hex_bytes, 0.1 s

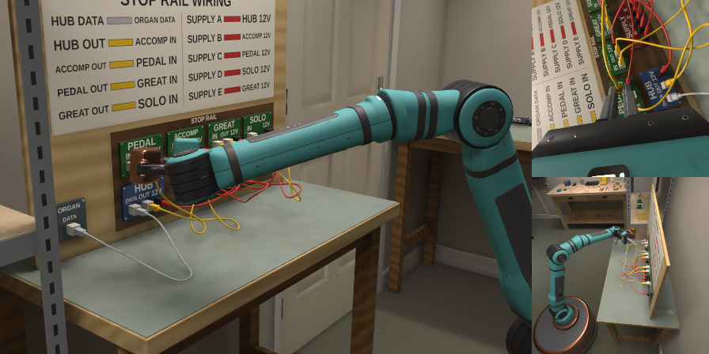R -176 319 1266, -22 12 97, -4 99 -13, 11. Base. Camera 1374, 0 27 96, 100 -1 0

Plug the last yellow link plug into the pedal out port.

78F85F86E82D80C7E7FEE800800800
